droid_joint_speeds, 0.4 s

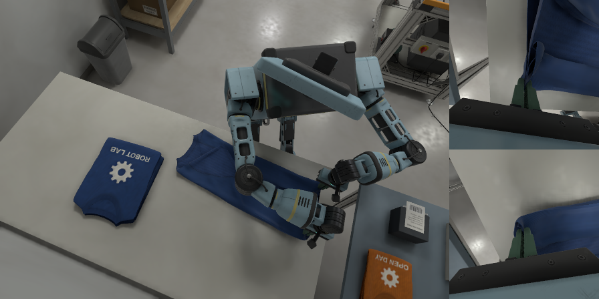R joints 115 9 -85 70 -101 97 94, 589 -47 73, 4 -12 -99, -56 -83 8, 3. L joints 105 28 -76 116 -96 98 52, 413 70 74, -5 -6 -100, -56 -82 8, 4. Torso joints 365. Base. Camera 679 -436 1159, -41 10 -91, 15 99 4

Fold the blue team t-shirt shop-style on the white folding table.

[0.11, 0.17, 0.10, 0.27, 0.10, 0.13, 0.14, 1.00, 0.28, -0.09, -0.04, 0.02, 0.25, 0.02, 0.12, 1.00, 0.000, 0.000, 0.000, 0.000]
